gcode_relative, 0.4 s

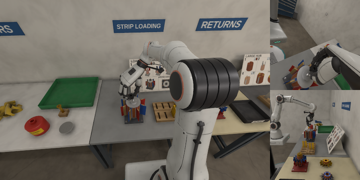R 512 129 241, 1 2 -100, -42 91 1, 29, tips 22 41 176, 34 90 178, 9 92 178, -15 61 79, -31 59 72. Base. Camera 23 149 756, 72 -6 -69, -9 -100 0

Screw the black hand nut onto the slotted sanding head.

G91 G1 X5.3 Y-9.9 Z-12.5 A-0.3 B-0.1 C1.3 S13.9
M100 (thumb) -0.4 -1.8 0.4
M100 (middle) 0.1 0.9 0.8
